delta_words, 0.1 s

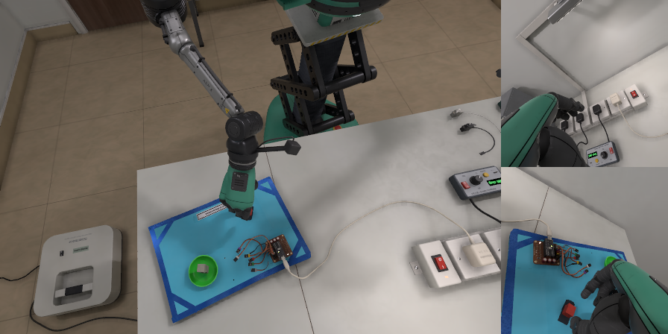R -39 618 192, 1 100 0, -20 0 -98, 16, tips 15 25 125, 15 69 125, 7 43 74, -10 40 66, -21 39 59. L 439 345 283, 0 100 0, -37 0 93, 96, tips 15 12 123, 21 -106 124, 4 -106 125, -13 -107 122, -28 -104 102. Base. Camera 687, -5 90 44, 100 5 0

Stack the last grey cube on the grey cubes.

R right 2 down 4 away 3 tipaway 0 close 1t500500500i500499500m500500500l501500499 L right 0
